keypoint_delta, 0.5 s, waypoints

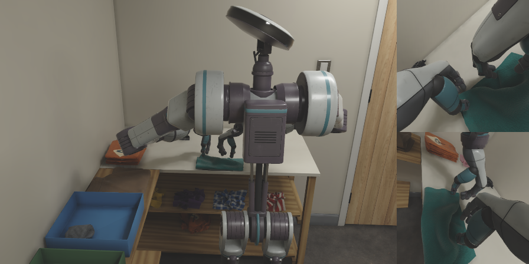R 162 959 1858, 6 100 -5, -72 7 69, 39, tips 21 28 153, 30 88 154, 6 89 155. L 33 969 1900, -5 98 -17, -26 -17 -95, 31, tips 21 -32 153, 30 -83 155, 6 -84 155. Base. Camera 1815, 0 41 91, 100 0 0

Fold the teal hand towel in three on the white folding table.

R500522500497500503503500497t500500500i500500500m500501500 L500518500501501504499499496t500500500m500500500 B500500500
